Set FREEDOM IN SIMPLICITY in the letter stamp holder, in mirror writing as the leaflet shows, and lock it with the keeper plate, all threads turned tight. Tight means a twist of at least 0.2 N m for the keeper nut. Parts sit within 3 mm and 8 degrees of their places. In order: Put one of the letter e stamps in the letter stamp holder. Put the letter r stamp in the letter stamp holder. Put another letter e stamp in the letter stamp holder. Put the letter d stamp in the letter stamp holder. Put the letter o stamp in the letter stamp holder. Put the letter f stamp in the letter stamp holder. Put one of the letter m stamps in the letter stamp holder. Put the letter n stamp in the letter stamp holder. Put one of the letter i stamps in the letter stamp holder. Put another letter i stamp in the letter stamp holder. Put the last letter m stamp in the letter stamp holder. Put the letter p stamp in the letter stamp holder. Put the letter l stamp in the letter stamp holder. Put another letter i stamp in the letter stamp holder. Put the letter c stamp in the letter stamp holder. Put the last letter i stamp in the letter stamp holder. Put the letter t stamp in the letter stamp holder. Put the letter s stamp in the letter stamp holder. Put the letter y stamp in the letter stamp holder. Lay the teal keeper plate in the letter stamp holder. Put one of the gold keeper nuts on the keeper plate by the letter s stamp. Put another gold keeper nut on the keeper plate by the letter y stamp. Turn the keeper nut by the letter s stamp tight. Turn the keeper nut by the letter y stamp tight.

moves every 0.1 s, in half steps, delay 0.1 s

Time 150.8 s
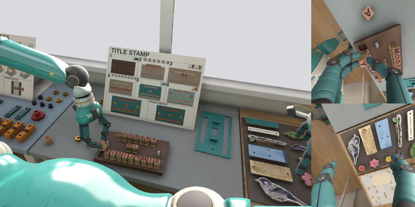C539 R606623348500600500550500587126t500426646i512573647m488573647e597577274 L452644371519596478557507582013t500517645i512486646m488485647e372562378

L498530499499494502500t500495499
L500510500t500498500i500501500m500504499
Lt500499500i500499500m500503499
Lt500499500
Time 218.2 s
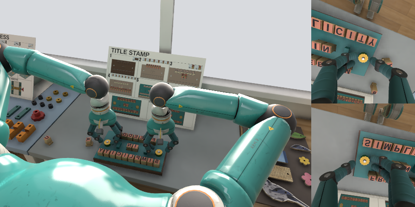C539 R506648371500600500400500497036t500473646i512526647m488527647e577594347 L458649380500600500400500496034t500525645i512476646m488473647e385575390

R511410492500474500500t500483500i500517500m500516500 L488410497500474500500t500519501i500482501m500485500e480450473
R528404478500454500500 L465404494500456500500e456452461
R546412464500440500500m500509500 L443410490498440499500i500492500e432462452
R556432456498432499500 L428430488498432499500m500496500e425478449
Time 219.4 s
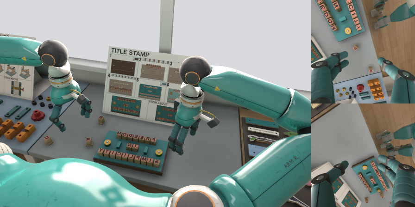C539 R524623357500600500440500420070t500456646i512543647m488543647e591584327 L436624376500600500441500419069t500544646i512457647m488457647e361564372

hold
hold
hold
hold
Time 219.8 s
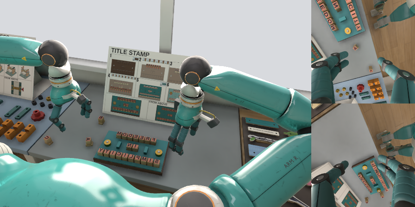C539 R524623357500600500440500420070t500456646i512543647m488543647e591584327 L436624376500600500441500420069t500544646i512457647m488457647e361564372

hold
hold
hold
hold
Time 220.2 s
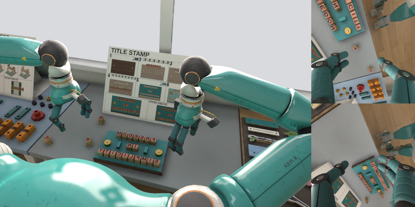C539 R524623357500600500440500420070t500456646i512543647m488543647e591584327 L436624376500600500441500420069t500544646i512457647m488457647e361564372

done
